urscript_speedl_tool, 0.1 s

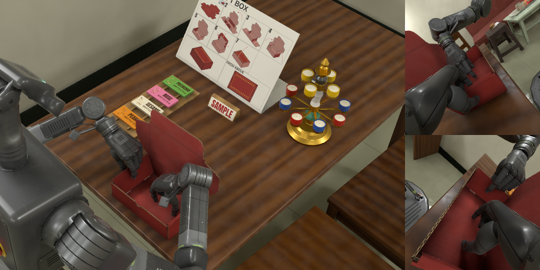R -44 1449 1110, 2 100 -1, -74 2 67, 38, tips 16 10 124, 15 84 126, 7 44 74, -10 41 66, -22 39 60. L -151 1418 1200, 23 96 -19, -71 29 64, 5, tips 15 -33 123, 16 -62 124, 6 -45 65, -10 -42 59, -22 -41 54. Base. Camera 1468, 3 72 69, 100 -5 0

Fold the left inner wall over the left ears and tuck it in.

speedl(in_tool([0.000, 0.000, 0.000, 0.00, 0.00, 0.00]), a=5) # right
rq_move(135) # right
set_thumb([0.000, 0.000, 0.000]) # right
set_index([0.000, 0.000, 0.000]) # right
set_middle([0.000, 0.000, 0.000]) # right
set_ring([0.000, 0.000, 0.000]) # right
set_little([0.000, 0.000, 0.000]) # right
speedl(in_tool([0.000, 0.008, 0.003, 0.66, -0.01, 0.02]), a=5) # left
rq_move(255) # left
set_thumb([-0.001, 0.029, 0.011]) # left
set_index([0.000, -0.030, 0.011]) # left
set_middle([0.000, -0.003, -0.020]) # left
set_ring([-0.010, -0.007, -0.015]) # left
set_little([-0.002, -0.003, -0.009]) # left
set_base([0.000, 0.000, 0.00])
